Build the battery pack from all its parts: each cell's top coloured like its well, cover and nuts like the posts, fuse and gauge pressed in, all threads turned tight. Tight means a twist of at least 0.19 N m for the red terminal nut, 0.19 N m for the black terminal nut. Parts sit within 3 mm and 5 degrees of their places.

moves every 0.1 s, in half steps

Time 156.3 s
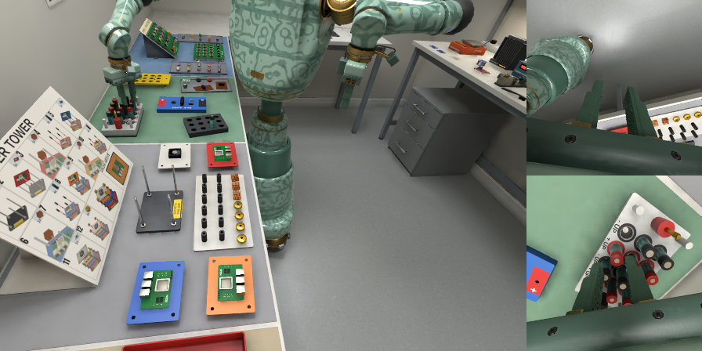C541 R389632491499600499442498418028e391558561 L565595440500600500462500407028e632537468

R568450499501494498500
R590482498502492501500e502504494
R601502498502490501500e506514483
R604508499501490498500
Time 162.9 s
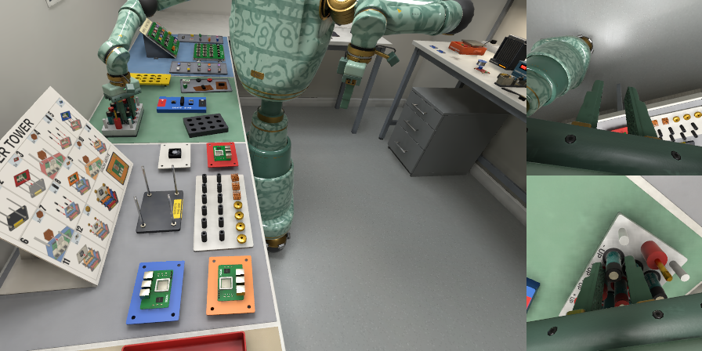C541 R388645483499600499442499419026e395565551 L565595440500600500462500407028e632537468

hold
R502494501
R500466500
R499434504
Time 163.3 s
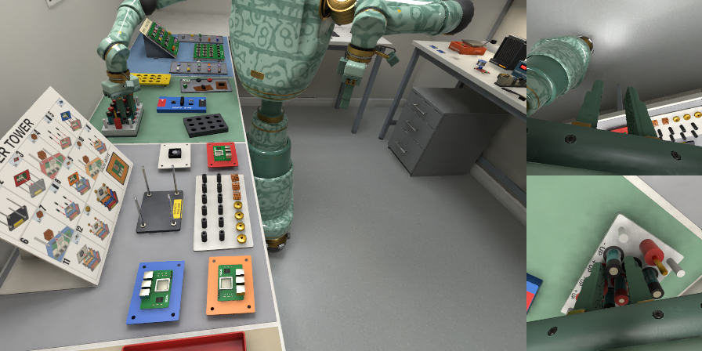C541 R387640483499600499442499419026e395563552 L565595440500600500462500407028e632537468

R498420525500502500500
R495426551500504500500
R489460579500508500500
R488494600501510498500
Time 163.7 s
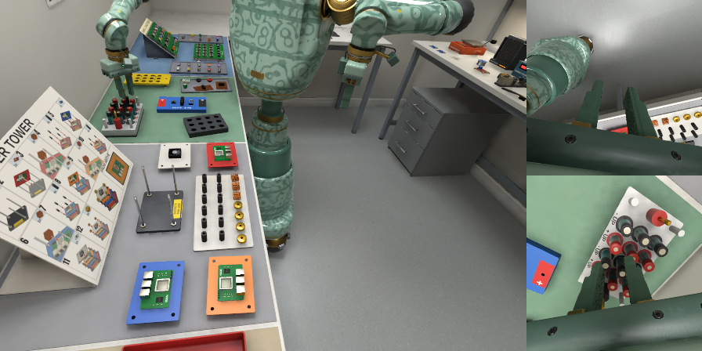C541 R386628495498600499439498421026e390555564 L565595440500600500462500407028e632537468

R487514608503510499500
R486518610503510499500
R486520610501510498500
R487518608501510498500
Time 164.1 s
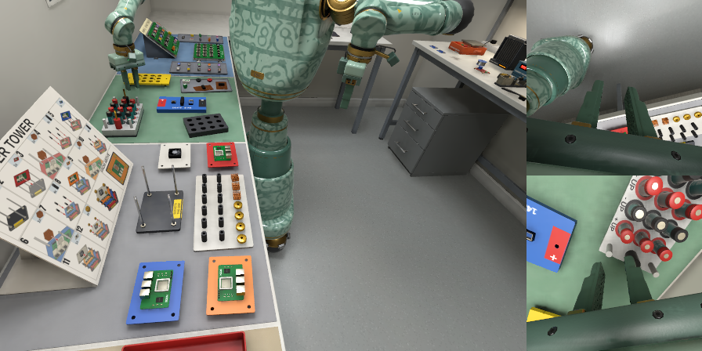C541 R383632518499600499433499426026e388554585 L565595440500600500462500407028e632537468

R485518607502512501500
R485518607502512501500
R485518607501510498500
R488518606501510498500
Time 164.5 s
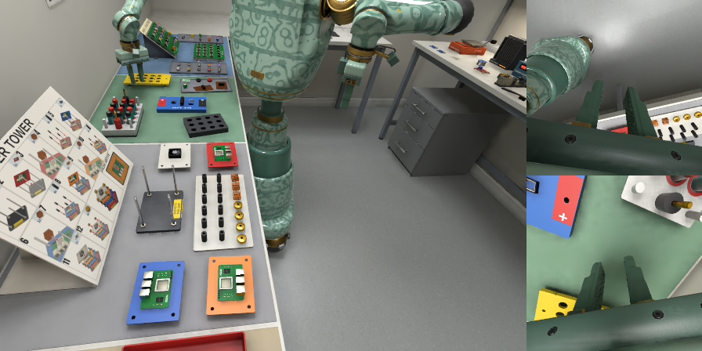C541 R380636541499600499427499431026e392551603 L565595440500600500462500407028e632537468

R488518606501510498500
R485518607500510500500
R485518607500510500500
R488518606500510500500
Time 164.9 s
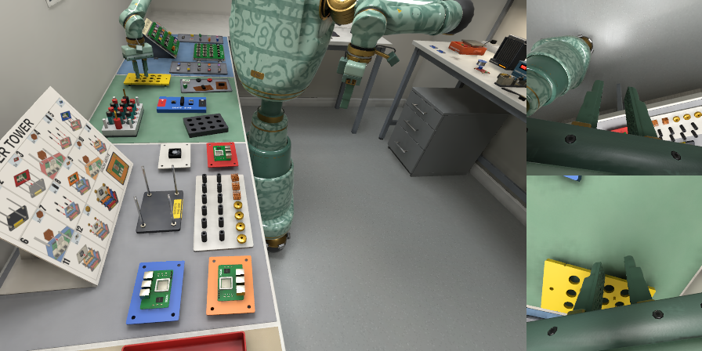C541 R377640563500600499422499437026e398545618 L565595440500600500462500407028e632537468

R487518608502510501500
R487518603502510501500
R487526589501510498500
R490532569
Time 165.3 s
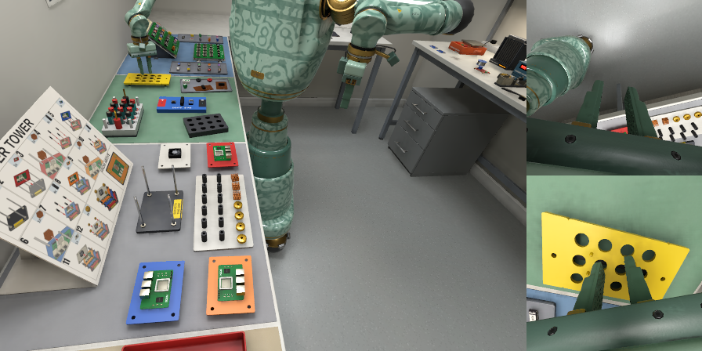C541 R374645583500600500418500443026e404540626 L565595440500600500462500407028e632537468

R495522538500504500500
R497506514
hold
hold
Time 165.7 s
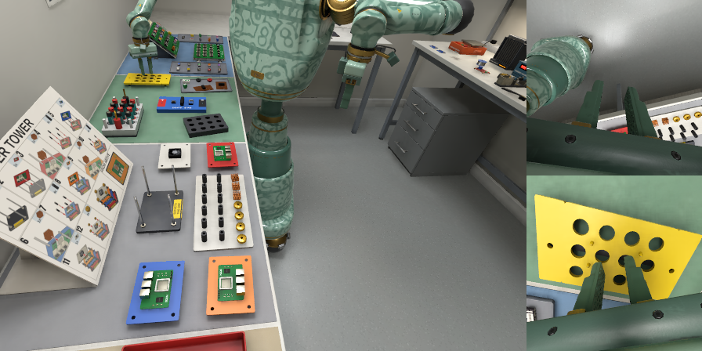C541 R374647587500600500417500444026e404540627 L565595440500600500462500407028e632537468

R503500499500500500540
R501500498500500500540
R500500500500500500540
R500500500500500500529
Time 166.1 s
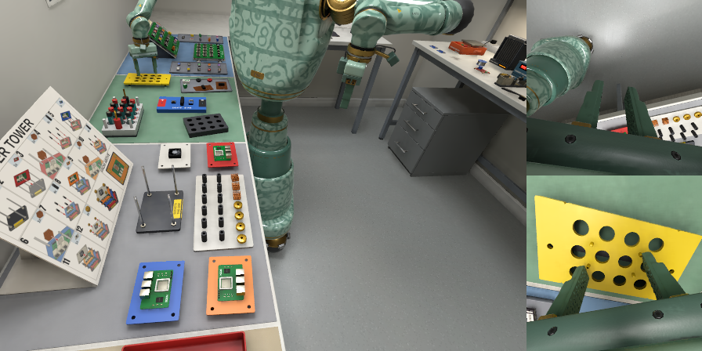C541 R374647586500600500417500444082e404540627 L565595440500600500462500407028e632537468

hold
hold
R500502500
R502516501500498500500
R502530501
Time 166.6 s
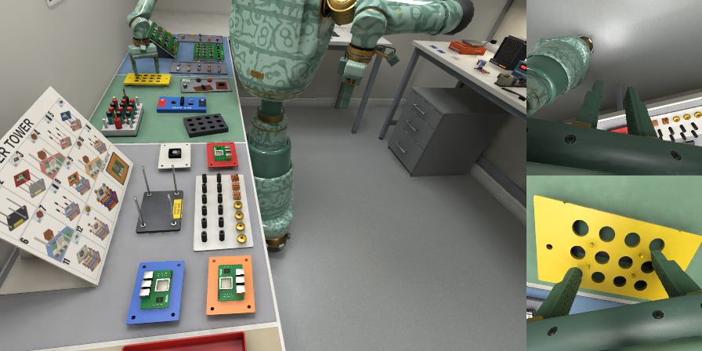C541 R374648587500600500418500443087e404540626 L565595440500600500462500407028e632537468

R500524500502498501500
R499510502
hold
hold
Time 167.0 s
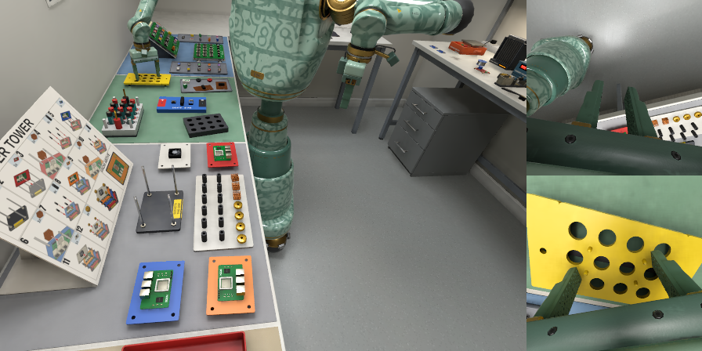C541 R374652587500600501418500442087e402542624 L565595440500600500462500407028e632537468

R500498500499500502478
hold
hold
hold
R501496498
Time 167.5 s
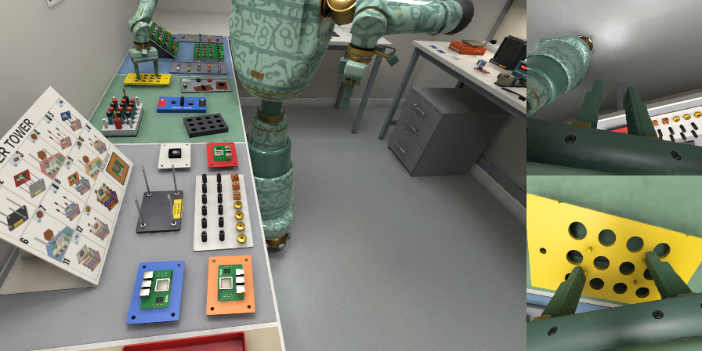C541 R374652587499600500418499442075e403542625 L565595440500600500462500407028e632537468

R501472485
R501446466500502500500
R504444436498512499500
R504454410498526499500
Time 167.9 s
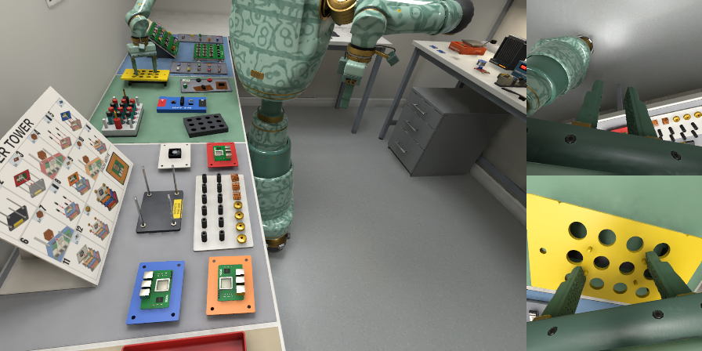C541 R375643580499600500416499446075e403540626 L565595440500600500462500407028e631537468

R503462397501542498500
R503464395500554500500
R504466393500558500500
R505466396500560500500
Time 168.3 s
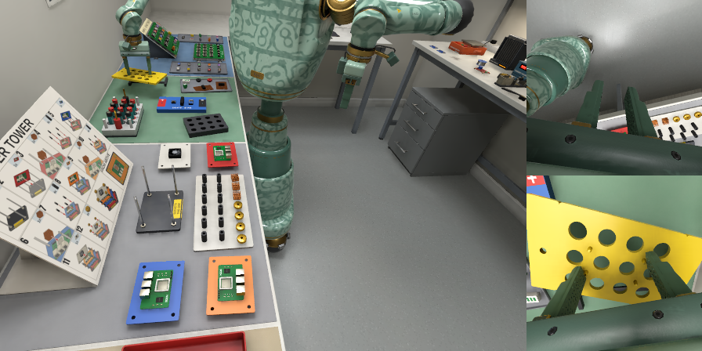C541 R375636558500600500402500479075e398545617 L565595440500600500462500407028e631537468

R505464396500560500500
R503464395499560502500
R505466396499560502500e472516422
R505464396500560500500
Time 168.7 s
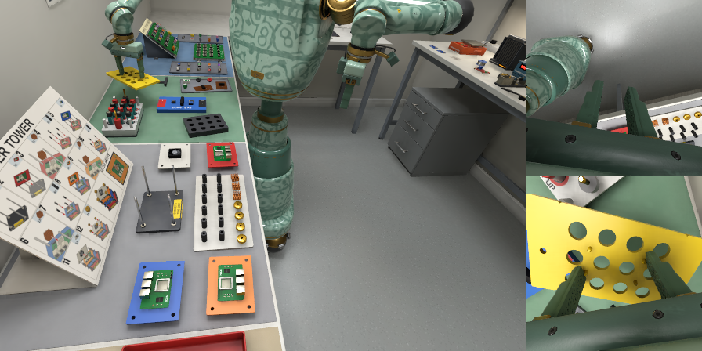C541 R376629536500600500403500523075e392551602 L565595440500600500462500407028e632537468

R505462398500560500500
R505466398498560499500
R505466396497558501500
R505468396499558502500
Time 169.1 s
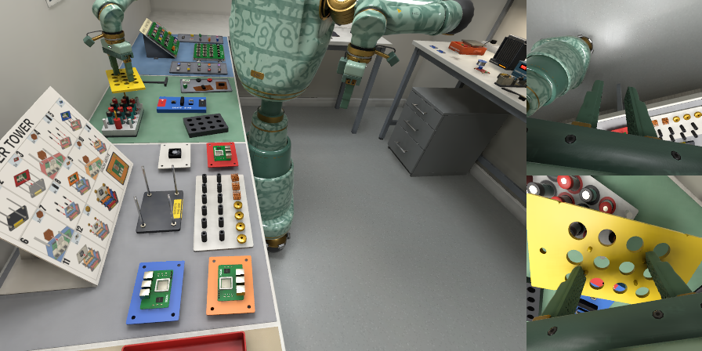C541 R377621514500600500422500562075e388553584 L565595440500600500462500407028e632537468

R505480398499548502500
R504500406499534502500
R503532437500518500500
R502558471
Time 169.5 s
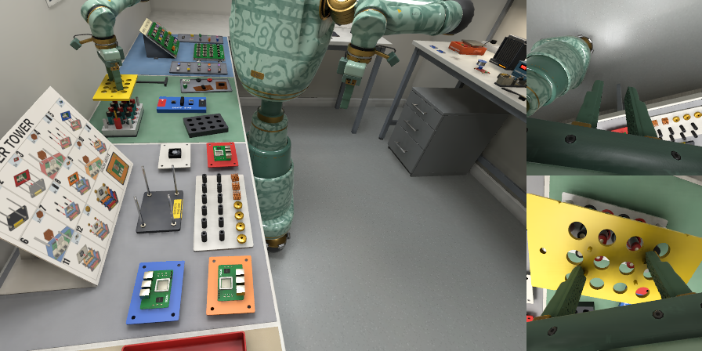C541 R378622495500600501441500581075e390556566 L565595440500600500462500407028e632537468

R500548494
hold
hold
R499498502
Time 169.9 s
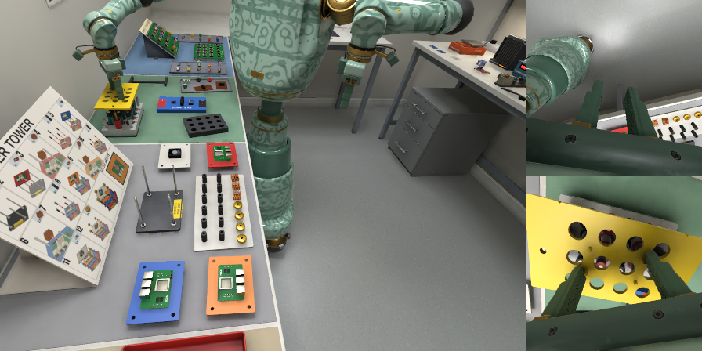C541 R378628494500600500441500581075e390559564 L565595440500600500462500407028e632537468

R499500502
R499508502
R499516502
R499518502
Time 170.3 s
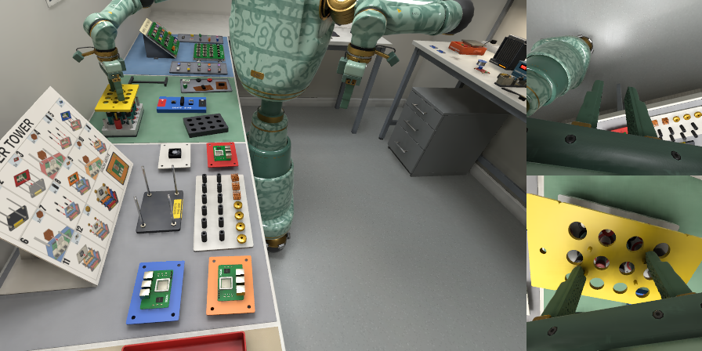C541 R378630494500600500441500581075e391560564 L565595440500600500462500407028e632537468

R501514503
R502508501
hold
R500498500
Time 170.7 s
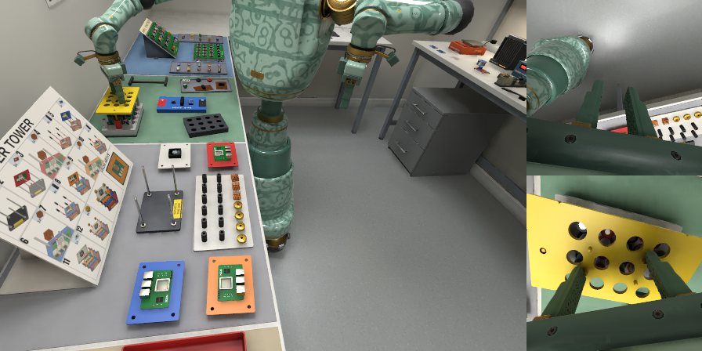C541 R378632494500600500441500581075e391561563 L565595440500600500462500407028e632537468

hold
R499500502
R499510502
R499522502
R500526500
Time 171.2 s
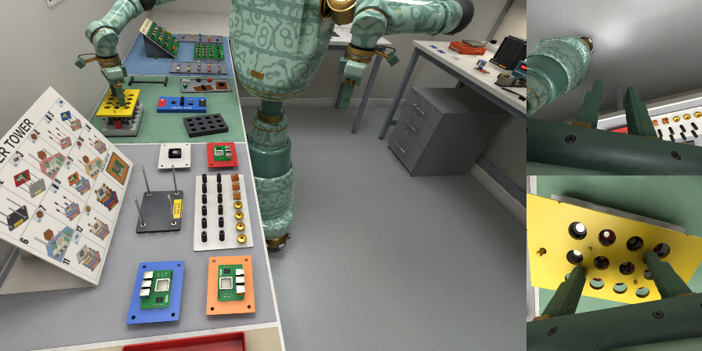C541 R378635494500600500441500581075e391562563 L565595440500600500462500407028e632537468

R502524501
R502518501
R500514500
R500508500
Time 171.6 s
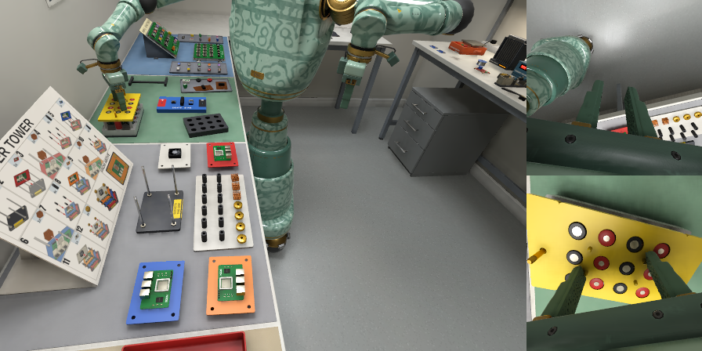C541 R378639494500600500441500581075e392564562 L565595440500600500462500407028e632537468

hold
hold
R502504501500500500510
R501504503500500500509
hold
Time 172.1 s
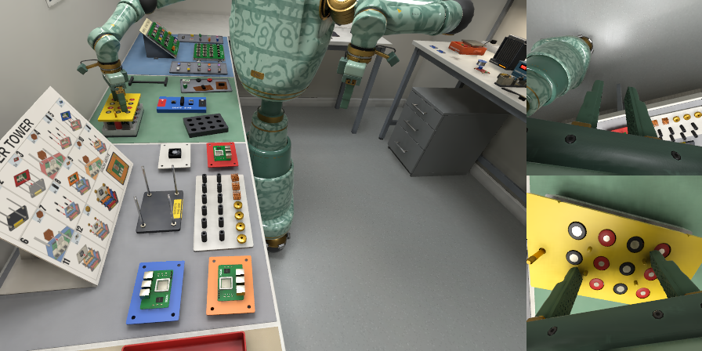C541 R378639494500600500441500581084e392564562 L565595440500600500462500407028e632537468

hold
R500496500
R500472500
R501442503
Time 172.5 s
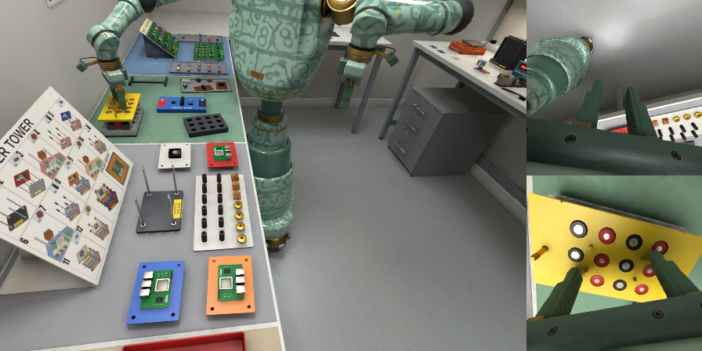C541 R378635494500600500441500581084e392563563 L565595440500600500462500407028e632537468

R503426520
R506426543
R508446567
R510470586
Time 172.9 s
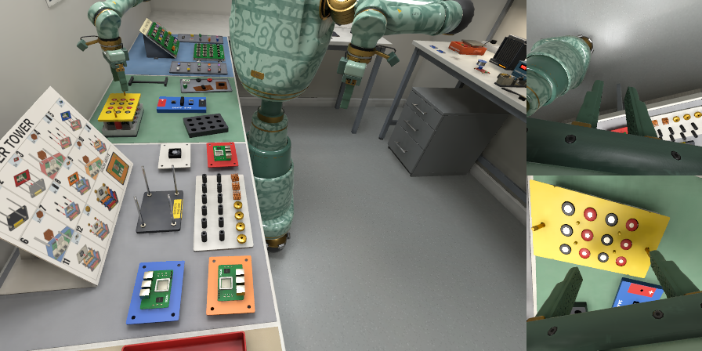C541 R379622504500600500441500581084e389556573 L565595440500600500462500407028e632537468

R513482596
R515484596
R513486588
R512490574
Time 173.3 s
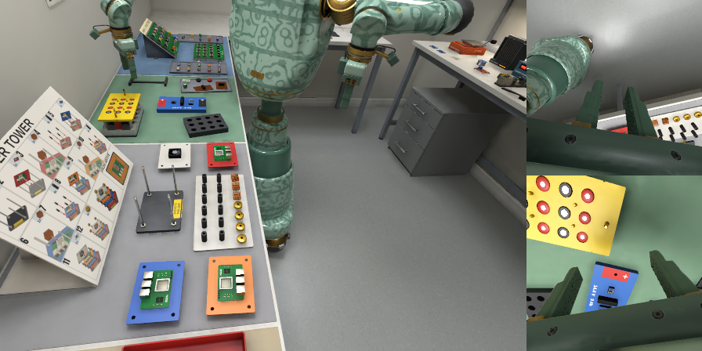C541 R382619523500600499441500581084e389552592 L565595440500600500462500407028e632537468

R507494545
hold
hold
hold
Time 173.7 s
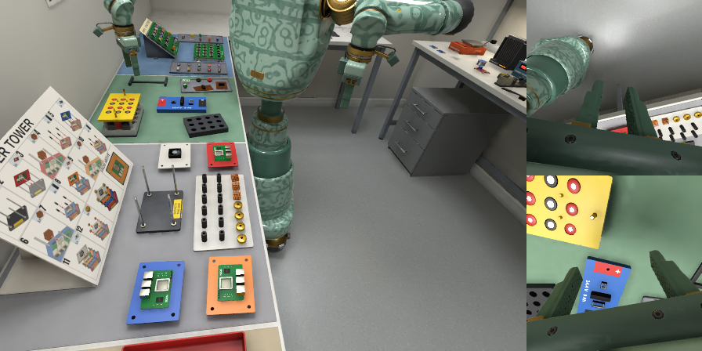C541 R382619527500600500441500581084e390551598 L565595440500600500462500407028e632537468

hold
hold
B502504495
B507511485
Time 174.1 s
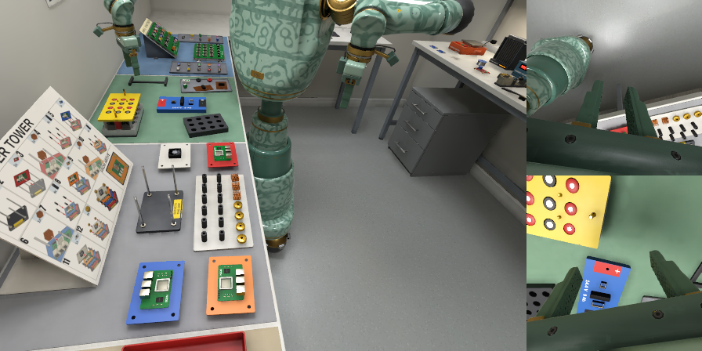C541 R382619527500600500442500581084e391551598 L564595439500600500461500408028e631537467

B513519473
B518527463
B522534453
B526539445
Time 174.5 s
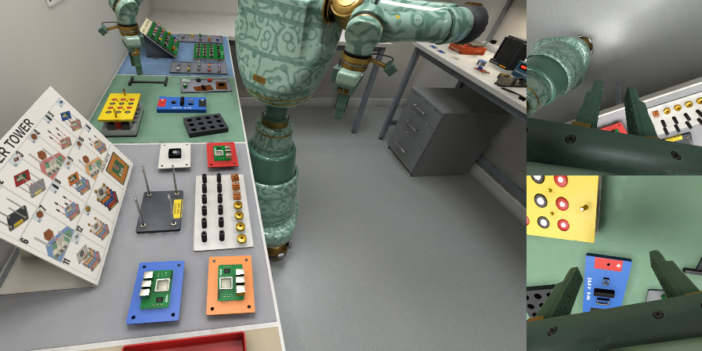C541 R386619530500600500452500588084e401551599 L556595421500600500451500413028e627537445

B530544438
B533548433
B534550429
B535551427
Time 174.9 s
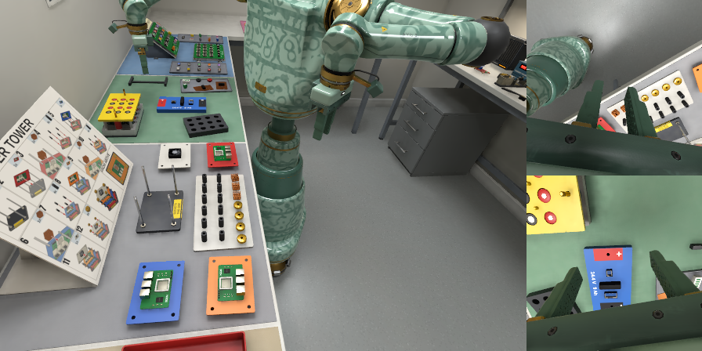C541 R393619535500600500470500595084e420551599 L538595394500600500434500424028e613537405

B536552426
B535551428
B533548432
B531544438
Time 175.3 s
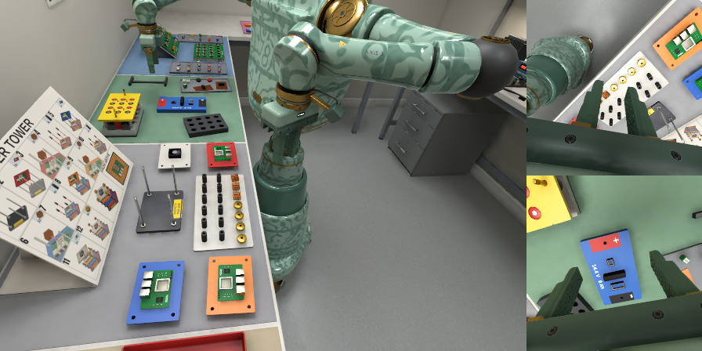C541 R401619537500600500490500600084e441551596 L514596370500600500420500440028e588537365

B528540444
B523535451
B518529460
B513521471
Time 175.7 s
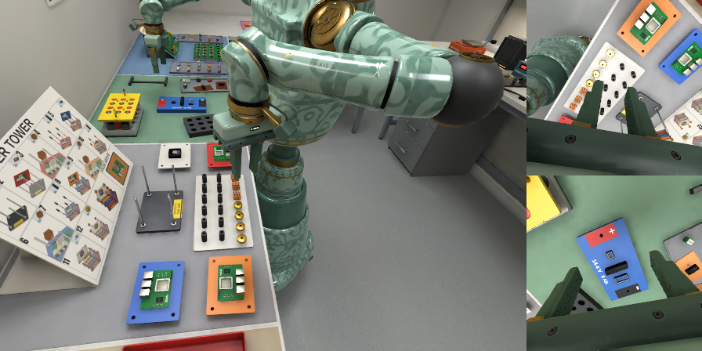C541 R406619538500600500504500600084e455551590 L495596357500600500413500451028e566537340

B508512483
B503505493
hold
hold
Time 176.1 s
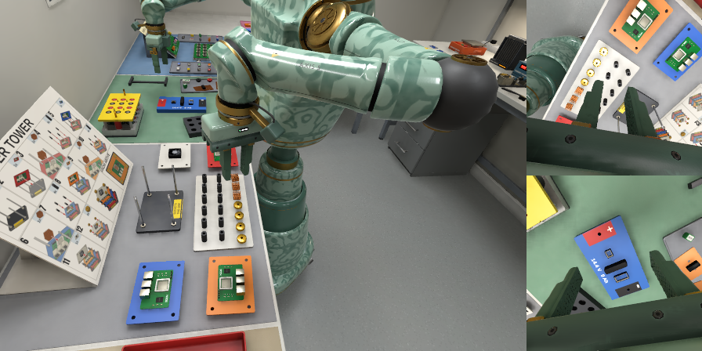C541 R406619539500600500506500600084e458551589 L492595356500600500412500453028e561537335

hold
hold
hold
hold
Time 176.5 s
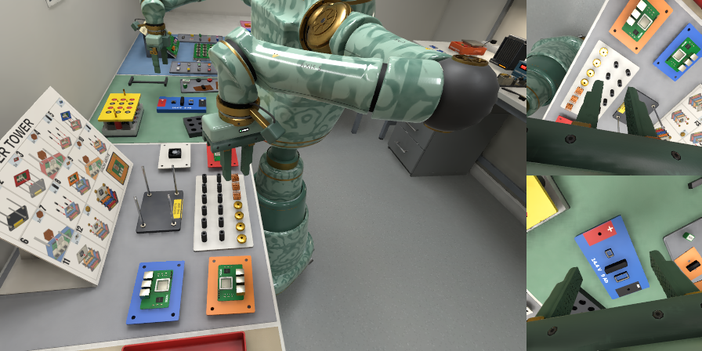C541 R406619539500600500506500600084e458551589 L492595356500600500412500453028e562537335

R505500504500500500460
R522510521500500500460
R542520543500502500464
R560528559500516500500
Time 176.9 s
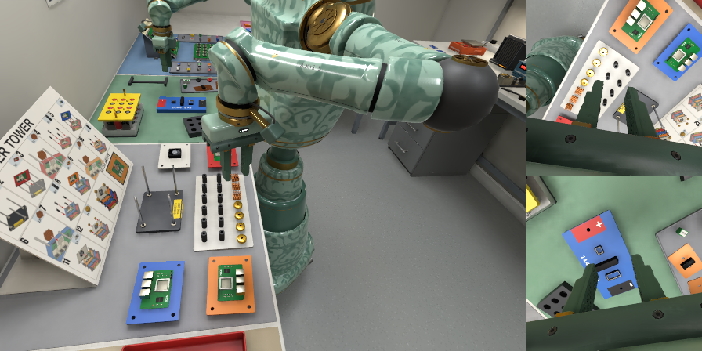C541 R412622545500600500508500600040e462550592 L492595356500600500412500453028e561537335

R568530567500532500500
R571532568500550500500
R570532567500564500500
R570532567500572500500
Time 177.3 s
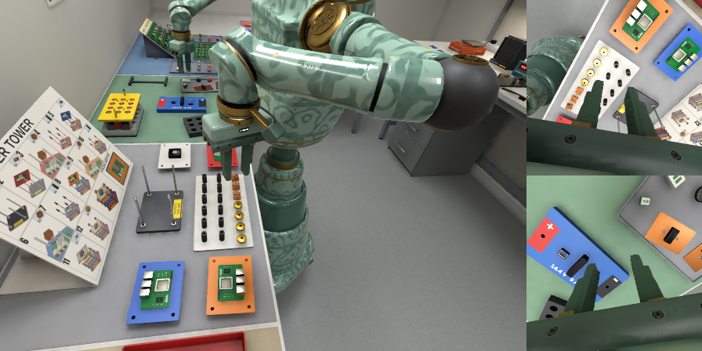C541 R427629559500600500545500589040e477544599 L492595356500600500412500453028e562537335

R569532569500574500500
R571532570500574500500
R571534570501574498500e559474513
R571534570501574498500e556478509
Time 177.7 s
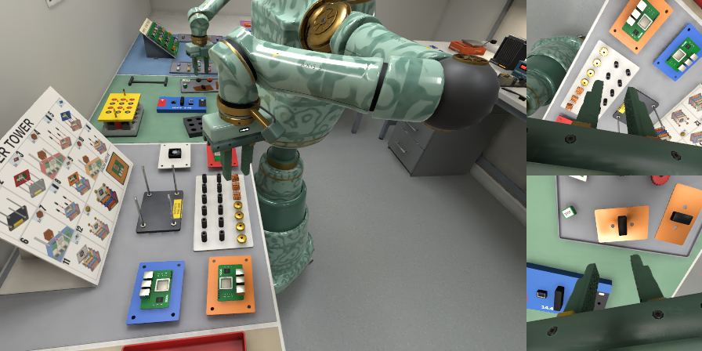C541 R442636574500600500585500553040e490537603 L492595356500600500412500453028e562537335

R569532569502572501500e551480505
R570532567502558501500e550484503
R568534567500542500500
R556538556500522500500
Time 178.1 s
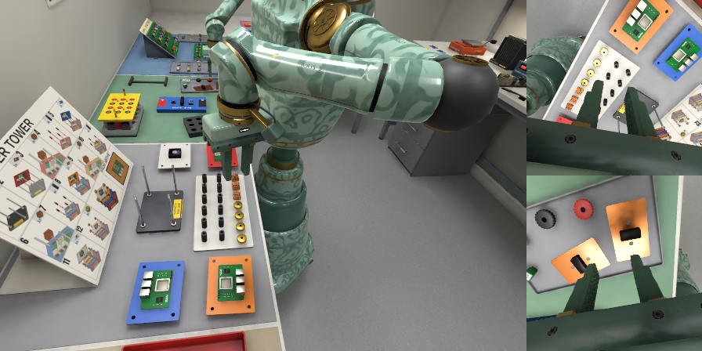C541 R456644588500600500598500517040e500534603 L492595356500600500412500453028e561538335

R544538543
R524526523
hold
hold
R500498500
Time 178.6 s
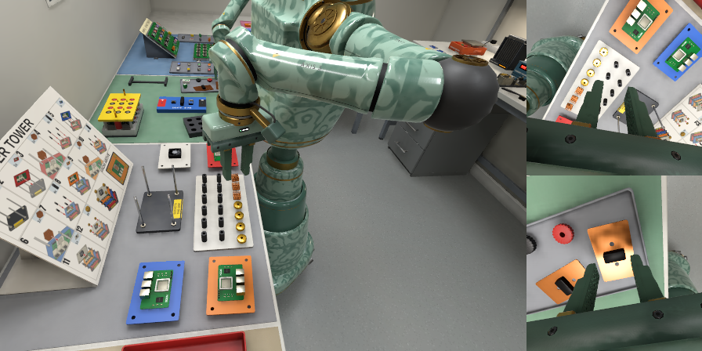C541 R460648592500600500599500517040e501534604 L492595356500600500412500453028e562537335

R502502501
R501514503
R499528502
R499534502
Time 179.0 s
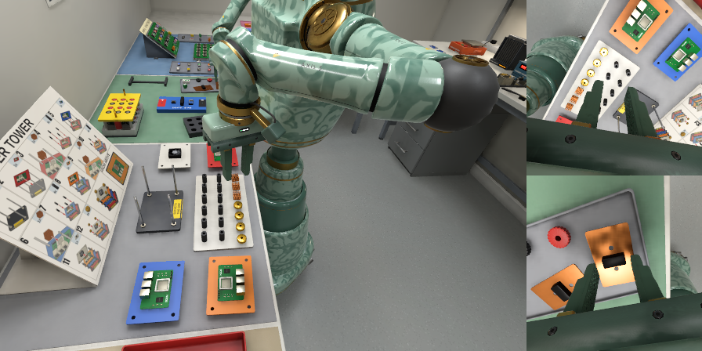C541 R460652592500600500599500517040e499536604 L492595356500600500412500453028e562537335

R499532502
R500520500
hold
hold
hold
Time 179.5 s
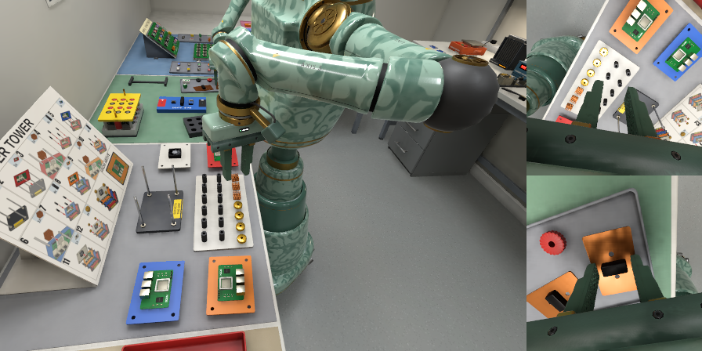C541 R460656592500600500599500517040e495538603 L492595356500600500412500453028e562537335

R500498500500500500478
hold
hold
hold
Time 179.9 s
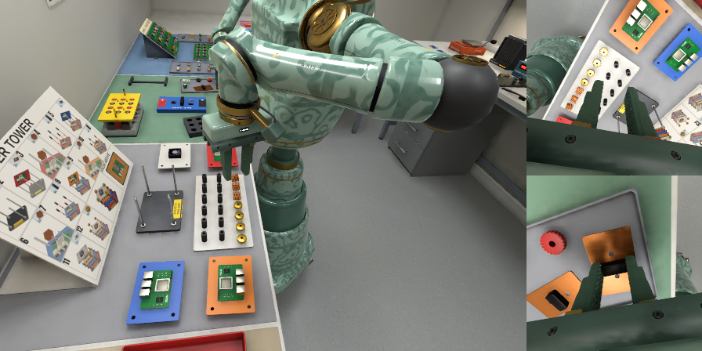C541 R460656592500600500599500517029e495538603 L492595356500600500412500453028e562537335

R498484495
R492454487
R477442469500496500500
R457454442500488500500
